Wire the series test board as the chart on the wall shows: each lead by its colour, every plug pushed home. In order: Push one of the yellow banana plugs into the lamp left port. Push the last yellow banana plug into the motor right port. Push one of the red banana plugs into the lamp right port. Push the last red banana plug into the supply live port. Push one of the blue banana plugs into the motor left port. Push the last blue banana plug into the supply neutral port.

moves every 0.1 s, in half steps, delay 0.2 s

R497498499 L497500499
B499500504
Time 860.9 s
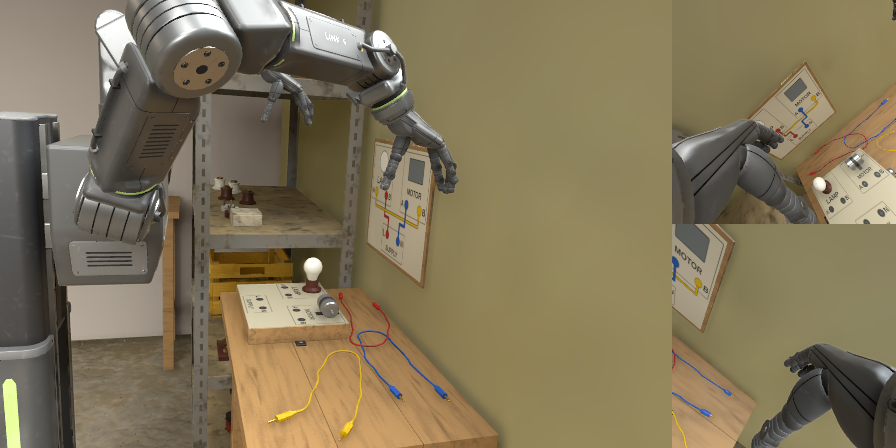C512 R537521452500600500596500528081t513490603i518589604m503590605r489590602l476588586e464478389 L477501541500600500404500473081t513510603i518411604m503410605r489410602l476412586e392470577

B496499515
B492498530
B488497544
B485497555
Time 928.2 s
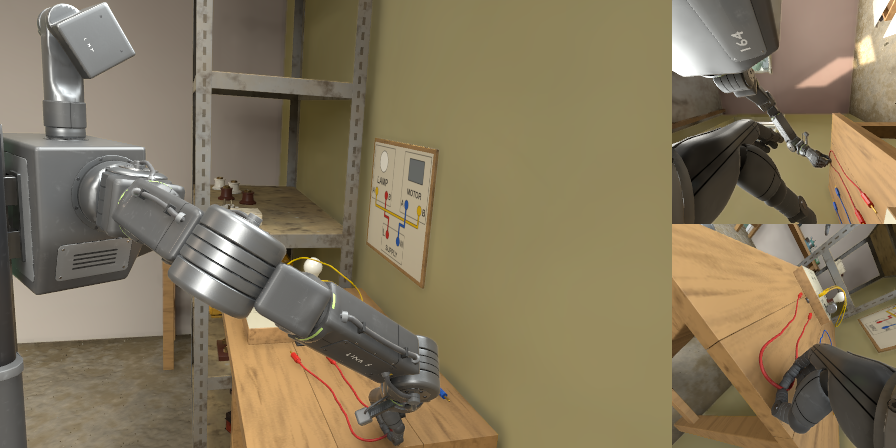C512 R534617430524597509464500593000t514532591i516543591m505538553r492536547l482535543e479534378 L450576501580552471506542591081t513510603i518411604m503410605r489410602l476412586e356590563

Rt500488500i498514500m500501506r500499503l500499503
Rt500494500i499507500m500500504r500500502l500500501
Ri500502500m500499503r500500502l500500502
Rm500499502l500500501
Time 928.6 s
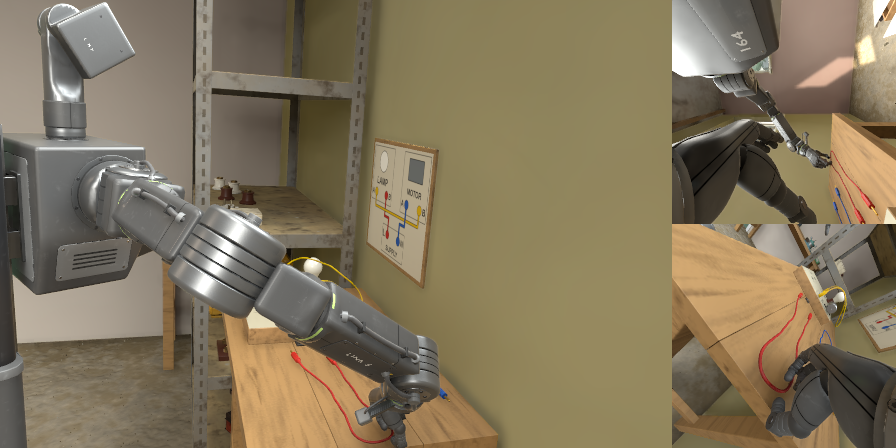C512 R534617430524597509464500593017t514520590i514559591m505538560r492534553l482533548e479534378 L450576501580552471506542591081t513510603i518411604m503410605r489410602l476412586e356590563

Rl500500501
Rl500500501
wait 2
R497494499 L497496499
R497482499e500486500 L497484499e500484500
R497464499e500468500 L497466499e500466500
R497446499e500452500 L497446499e503450501
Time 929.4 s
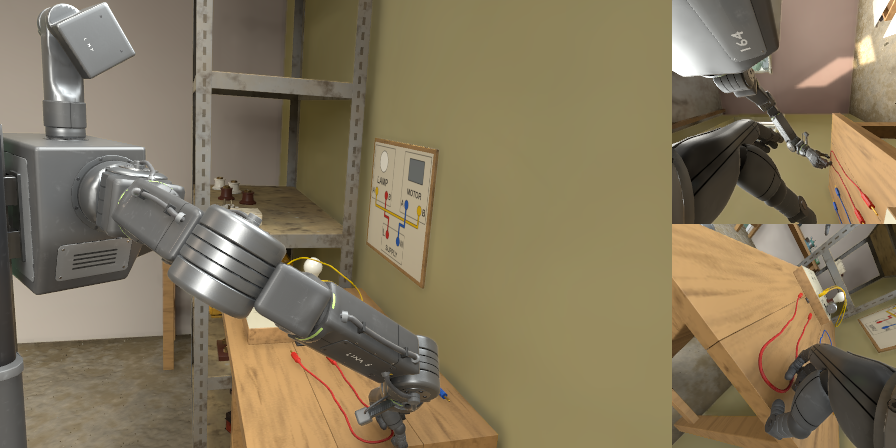C512 R534617430524597509464500593017t514519590i514560591m505537563r492534555l482533550e479534378 L450576501580552471506542591081t513510603i518411604m503410605r489410602l476412586e356590563

R497432499e496444498 L497434499e507442503
R498432501e496442498 L497432499e507442503
R498438501e500444500 L498438501e503444501
R498442501e501444502 L498442501e500444500
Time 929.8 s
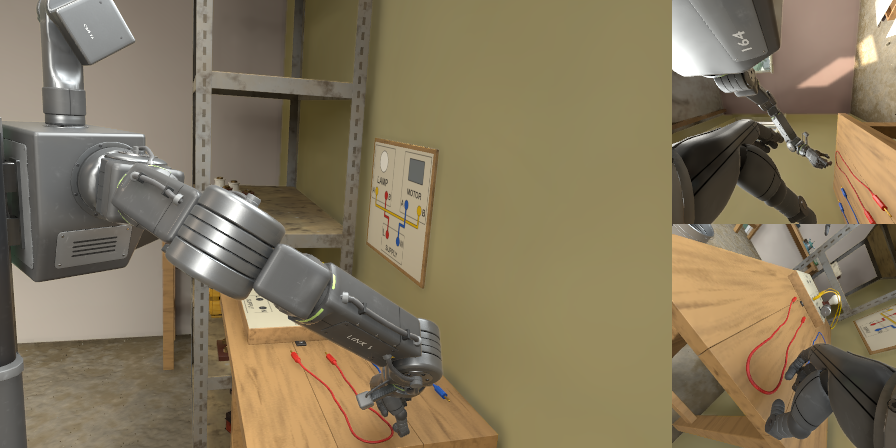C512 R534610430524596509464500593017t514519590i514560591m505537563r492534555l482533550e478527378 L450569500580552471506542591081t513510603i518411604m503410605r489410602l476412586e356583563

R497442499e501444502 L497444499e500444500
R497444499e501444502 L496446501e499444498
R496456501e506446506 L496456501e495448496
R496472501 Le495464496
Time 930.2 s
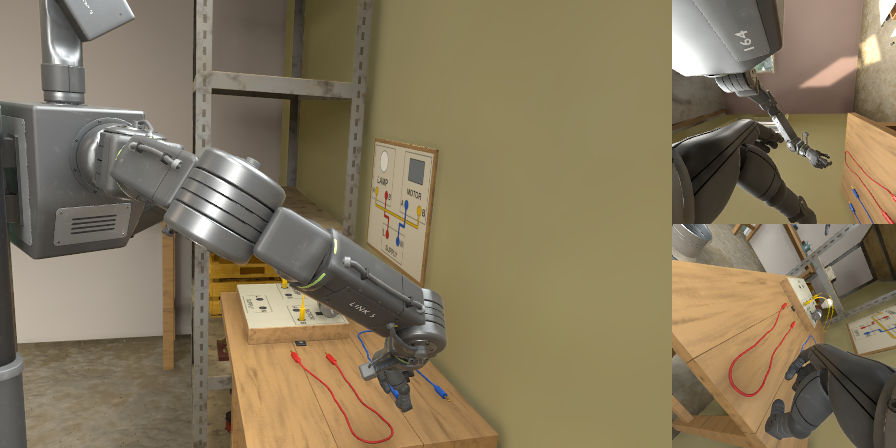C512 R534600430524597509464500593017t514519590i514560591m505537563r492534555l482533550e478518378 L450559501580552471506542591081t513510603i518411604m503410605r489410602l476412586e357574563

hold
hold
hold
hold
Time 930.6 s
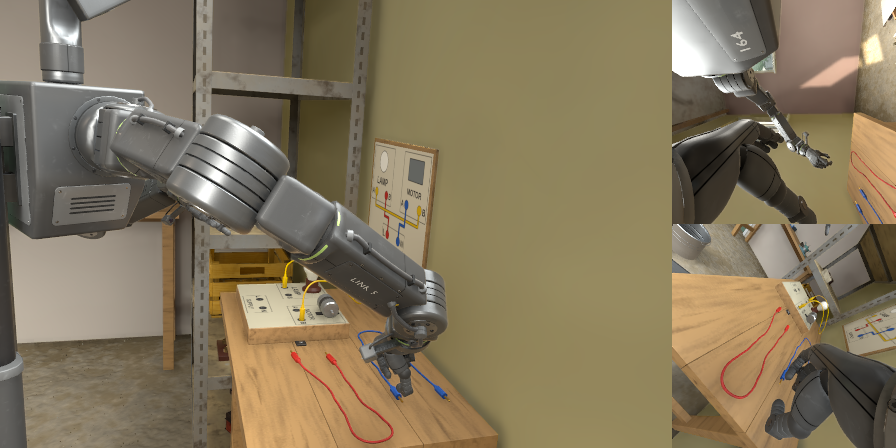C512 R534595430524597509464500593017t514519590i514560591m505537563r492534555l482533550e479511378 L450554501580552471506542591081t513510603i518411604m503410605r489410602l476412586e356567563

hold
R496498508499506503500t501505500i500495500 L496504505502500499500
R492498520497516507500 L493510512504500499500
R487500535496528512500 L492520520509500499500
R482500545496538515500i500498500 L489526527512500499500
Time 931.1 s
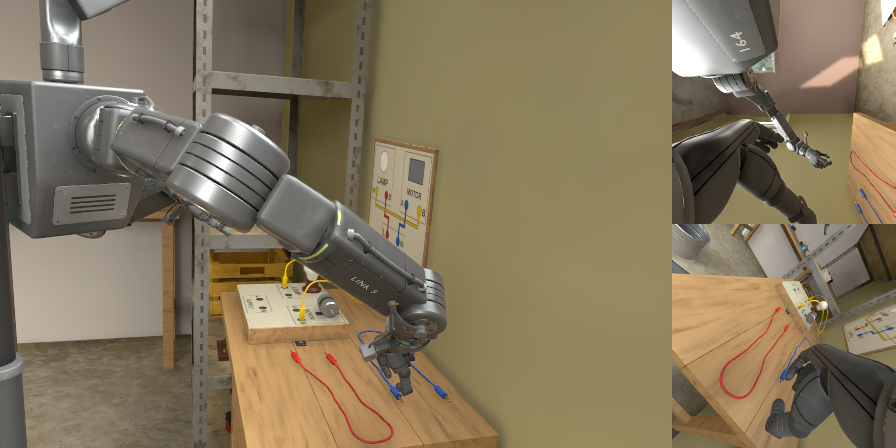C512 R534595430524597509466500594014t514521590i514558591m505537563r492534555l482533550e479511378 L450554501580552471506541591081t513510603i518411604m503410605r489410602l476412586e356567563

R479500552496544519500t499498500 L488530529513500498500
R479502555497546521500t500503498i501494498m500500498r500500499l500500499 L488532532513500498500
R479502555499546520500t499500500i500499500m499500500r499500500l500500499 L488534532513500498500
R479502555502546521500t501505498i501495498m500500499r500500499 L489534534514500500500
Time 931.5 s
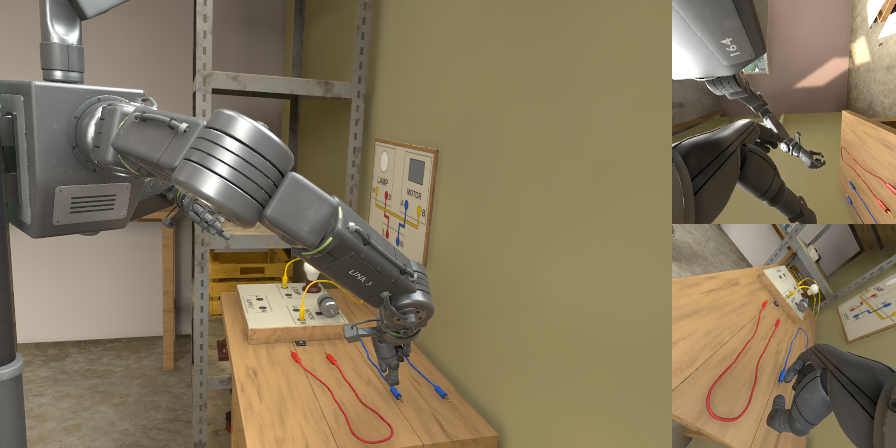C512 R531595437516599502486500599011t514523590i515555591m505537563r492534555l482533550e480510379 L449559505581553474506536593081t513510603i518411604m503410605r489410602l476412586e352566564

R477504556503546519500t500500501i499502501m500500501r500500501l500500501 L488534532514500500500
R477504556504548521500l500500501 L488534532516500499500
R477504556504548521500 L488534532516500499500
R477504556506548520500i500501501 L488536532515500497500
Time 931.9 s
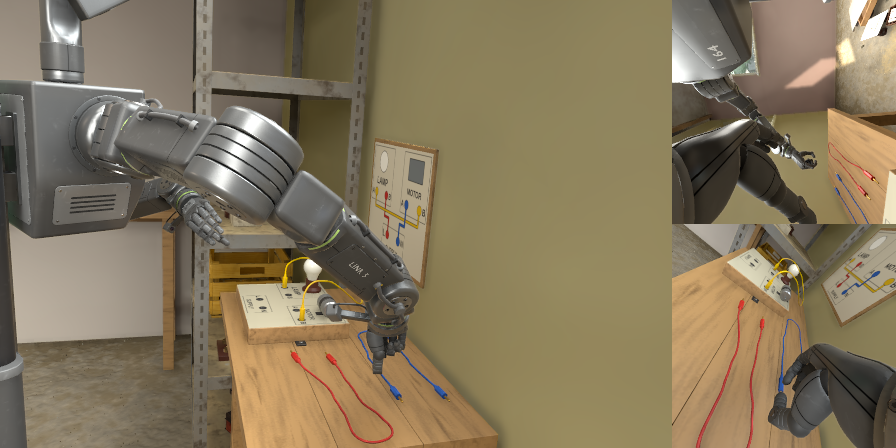C512 R528597446505600499512500599006t515526590i515552591m505537562r492534555l482533550e482509381 L448564511581555479506528596081t513510603i518411604m503410605r489410602l476412586e348564565

R477506556508546519500t500499500 L488536532513500498500
R479508555511548519500 L488536532513500498500
R479508555511548519500 L488536532514500500500
R477508556512548518500 L488534532514500500500
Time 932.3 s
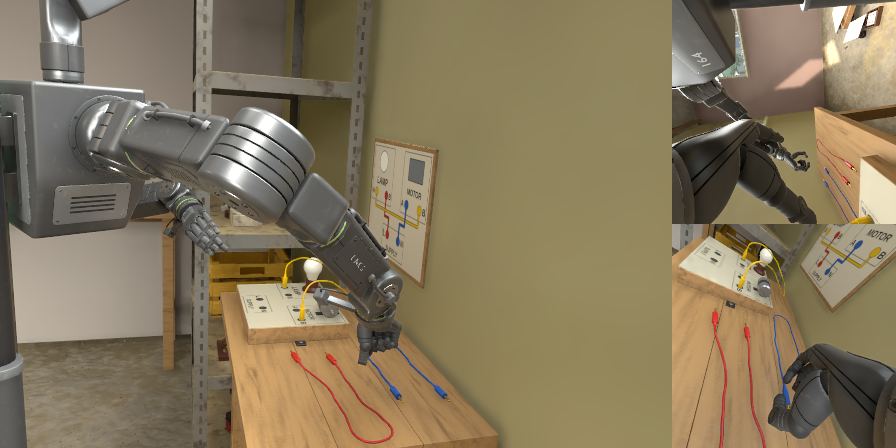C512 R524598455493600502537500593008t514525590i515554592m505537562r492534556l482533550e485510383 L446570516581556483506520598081t513510603i518411604m503410605r489410602l476412586e344563566

R476510554512548518500 L488536532514500500500
R477512556514548517500 L488536532513500498500
R476514554516548516500 L488536529513500498500
R477514556516548513500 L488538529513500498500
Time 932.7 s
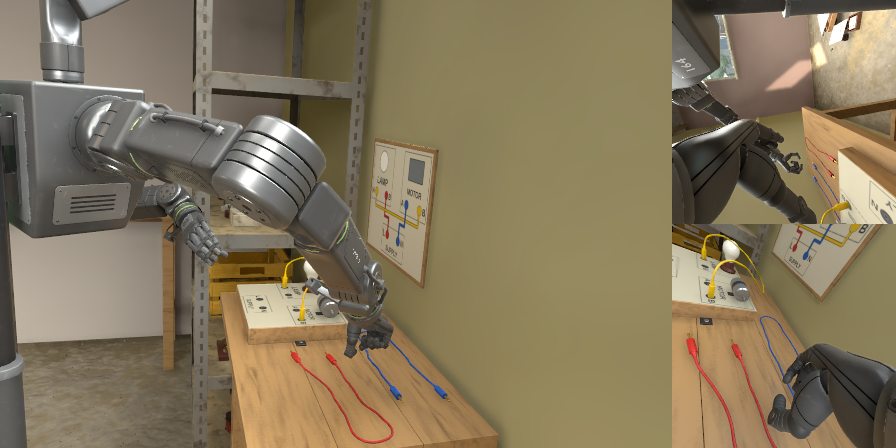C512 R520600464484598511560501580009t514524590i515554592m505537562r492534556l482533550e488511386 L444576521581557488506513599081t513510603i518411604m503410605r489410602l476412586e341561566

R479516555518548512500 L488538529513500498500
R479520555518548512500 L489538527512500499500
R480524549518542509500 L489534524510500501500
R483526543517536508500 L492530520510500501500
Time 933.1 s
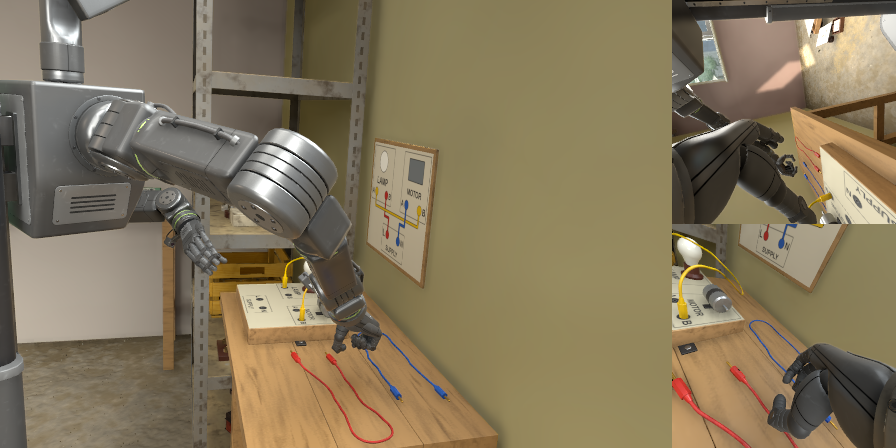C512 R517603473481595523579501561009t514524590i515554592m505537562r492534556l482533550e491515390 L443583526582557491507505600081t513510603i518411604m503410605r489410602l476412586e338561566

R488530532513528506500 L494524513
R491530523509520503500 L496520508
R493522512
hold
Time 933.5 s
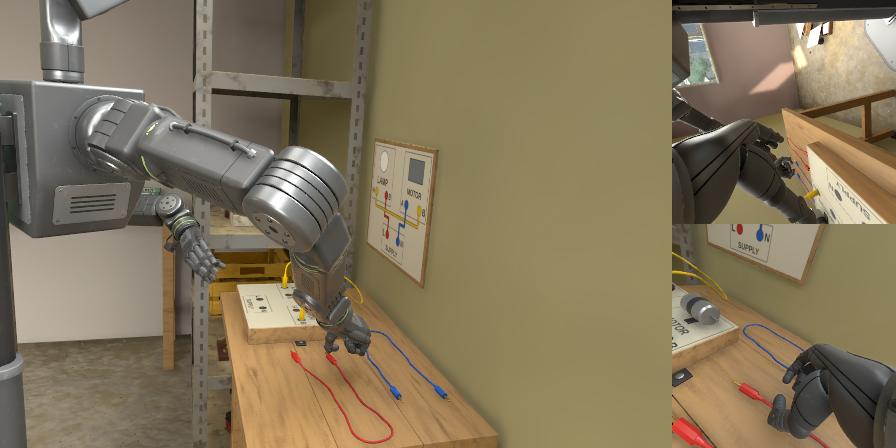C512 R514607480482592535589500545009t514524590i515554592m505537562r492534556l482533550e494520395 L442588529582557494507500600081t513510603i518411604m503410605r489410602l476412586e337560566

hold
R497500499
hold
hold
R496502505
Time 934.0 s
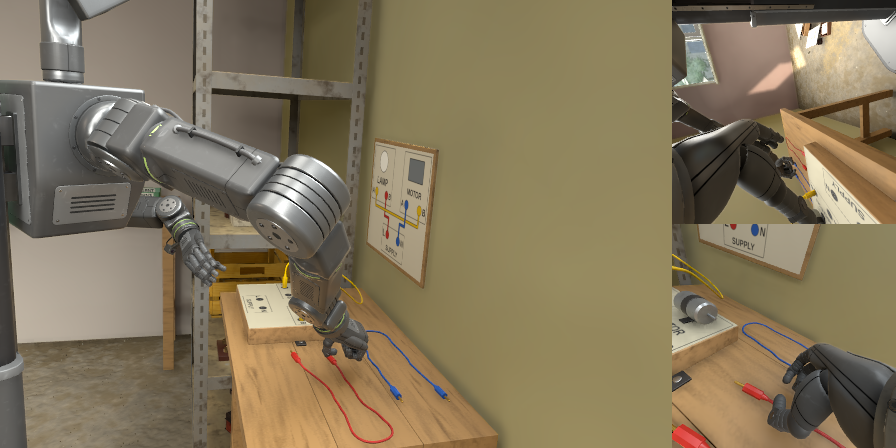C512 R514610481483591537591500542009t514524590i515554592m505537562r492534556l482533550e495522397 L442589530582557494507500600081t513510603i518411604m503410605r489410602l476412586e336561566

R494506509
R489514517500502500500
R487522523e514518529
R483528526
R484530527
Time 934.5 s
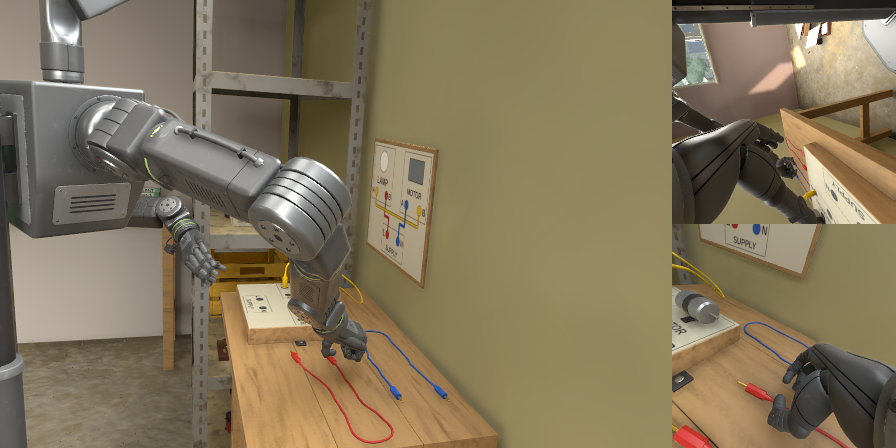C512 R513611483483591537591500542009t514524590i515554592m505537562r492534556l482533550e496523399 L442589530582557494507500600081t513510603i518411604m503410605r489410602l476412586e336561566

R486530519
R492526513
R493520507
R495512503
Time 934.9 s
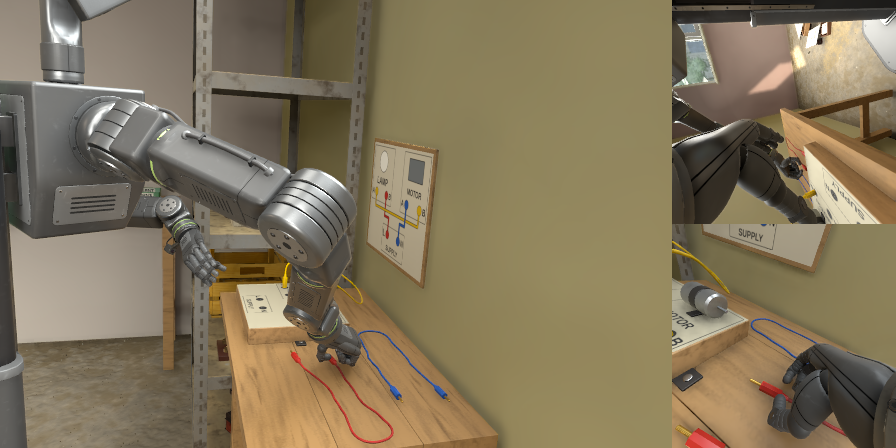C512 R511616487483591537591500541009t514524590i515554592m505537562r492534556l482533550e498527404 L442589530582557494507500600081t513510603i518411604m503410605r489410602l476412586e336561566

R497506502500502500500
R497502499
hold
hold
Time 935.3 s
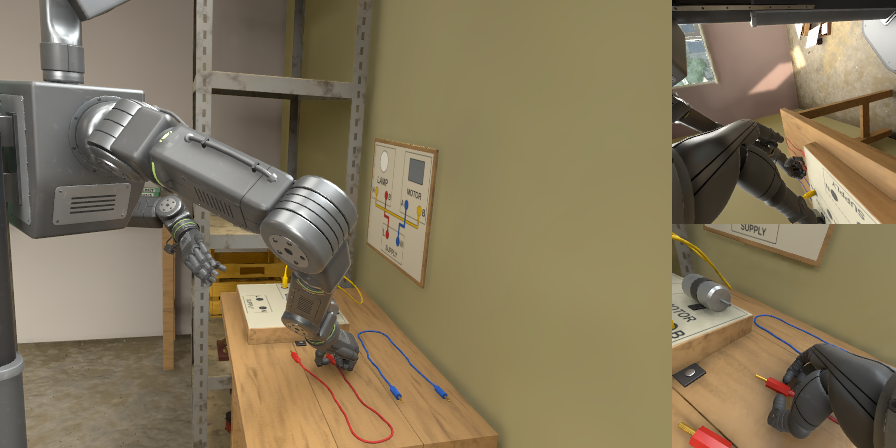C512 R510618488483591537591500541009t514524590i515554592m505537562r492534556l482533550e498529405 L442589530582557494507500600081t513510603i518411604m503410605r489410602l476412586e336561566

Rt500502500i500497500
Rt500505500i500495500
hold
Ri500495500
Rt500497500i500499500
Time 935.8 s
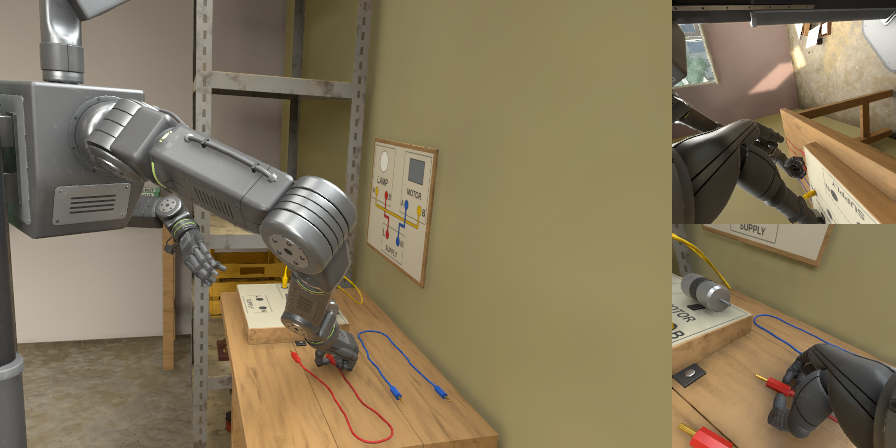C512 R510618488483591537591500541006t515526590i515552591m505537562r492534556l482533550e498529405 L442589530582557494507500600081t513510603i518411604m503410605r489410602l476412586e337561566

Rt501506497i502492496m500500499r500500498l501500499
Rt502515491i503485490m500500497l501500498
Rt503521487i504481486r500500497
Rt502518489i503484488m500500497l501500498
